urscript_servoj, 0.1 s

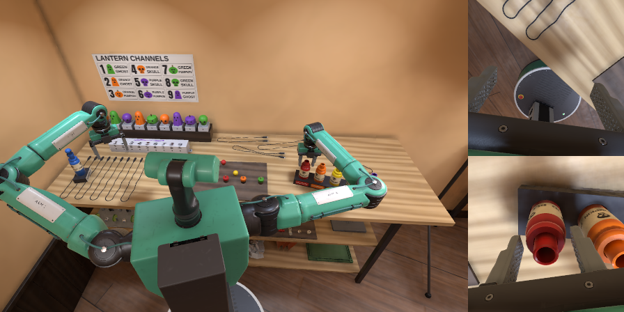R joints 77 93 -72 102 -88 96 -154, 441 -608 124, -1 0 -100, -29 -96 0, 56. L joints 127 52 -107 98 -66 99 -118, 558 308 303, 0 0 -100, 29 -96 0, 110. Torso joints 554. Base. Camera -415 -48 1010, 74 -15 -65, -22 -97 -2
servoj([1.3489, 1.6149, -1.2522, 1.7815, -1.5392, 1.6670, -2.6797]) # right
rq_move(126) # right
servoj([2.2106, 0.9075, -1.8669, 1.7147, -1.1577, 1.7279, -2.0595]) # left
rq_move(0) # left
set_torso([0.554])
set_base([0.000, 0.000, 0.0000])

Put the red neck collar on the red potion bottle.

servoj([1.3491, 1.6150, -1.2522, 1.7821, -1.5396, 1.6661, -2.6793]) # right
